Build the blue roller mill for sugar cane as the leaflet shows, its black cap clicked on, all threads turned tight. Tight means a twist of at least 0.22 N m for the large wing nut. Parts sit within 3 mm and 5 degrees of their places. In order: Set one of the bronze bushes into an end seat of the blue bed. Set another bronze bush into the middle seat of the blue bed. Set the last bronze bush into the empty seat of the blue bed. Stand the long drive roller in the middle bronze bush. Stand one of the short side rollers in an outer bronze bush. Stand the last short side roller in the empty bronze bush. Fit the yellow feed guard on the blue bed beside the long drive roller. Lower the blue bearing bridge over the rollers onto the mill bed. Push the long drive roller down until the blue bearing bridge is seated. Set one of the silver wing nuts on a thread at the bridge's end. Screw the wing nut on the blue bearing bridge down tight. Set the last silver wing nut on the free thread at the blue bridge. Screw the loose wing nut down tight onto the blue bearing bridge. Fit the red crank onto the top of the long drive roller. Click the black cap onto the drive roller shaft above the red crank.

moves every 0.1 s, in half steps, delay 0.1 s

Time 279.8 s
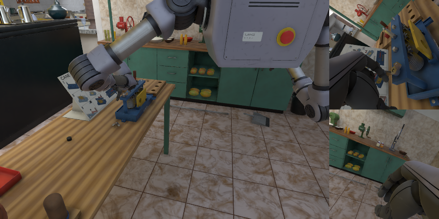C529 R649582523486592538542471586014t515532624i522561625m505561625r489540566l473538560e648589415 L434619505470595506514510401032t515488624i523425626m505457574r489460566l473462560e444557400

L540500523i501493500
L548500507
L545500488i500495500
L538500470
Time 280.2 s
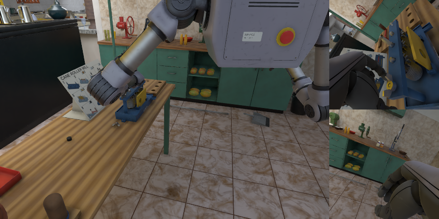C529 R649582524486592538542471586014t515532624i522561625m505561625r489540566l473538560e648589415 L443619508470595506514510401036t515488624i524417626m505457574r489460566l473462560e453568400

L520502458
L501502453i500503499
L482500460i500505499
L467502474i499506499
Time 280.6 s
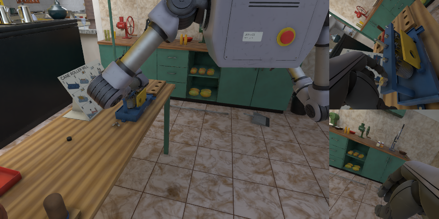C529 R649582524486592538541471586014t515532624i522561625m505561625r489540566l473538560e648589415 L445619501469595506514510402037t515488624i524414625m505457574r489460566l473462560e448560394

L465502488i499506500
L479500496
Li500504501
hold
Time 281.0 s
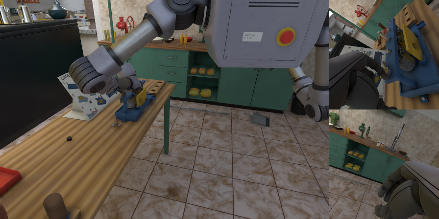C529 R649582524486592538542471586014t515532624i522561625m505561625r489540566l473538560e648589414 L439619498470595506514510401034t515488624i523421625m505457574r489460566l473462560e441552394

Li500500501
L491500504i500498500
L476500508
L468500517i500497500
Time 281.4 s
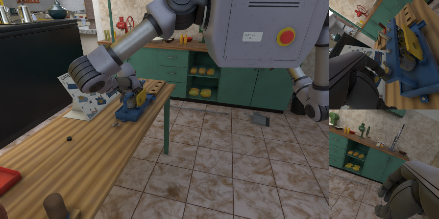C529 R649582523486592538542471586014t515532624i522561625m505561625r489540566l473538560e648589415 L438619499470595506514510401033t515488624i523422626m505457574r489460566l473462560e440550396

L471500531i500497500
L486500541i500497500
L507500545i500496500
L526500538
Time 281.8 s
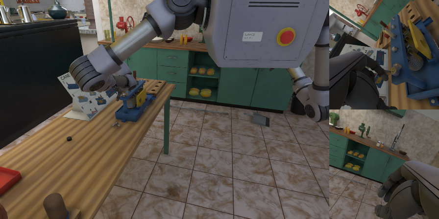C529 R649582523486592538542471586014t515532624i522561625m505561625r489540566l473538560e648589415 L434619505470595506514510401033t515488624i523422626m505457574r489460566l473462560e444558400

L542500524i500495500
L548500507
L546500487
L535500470
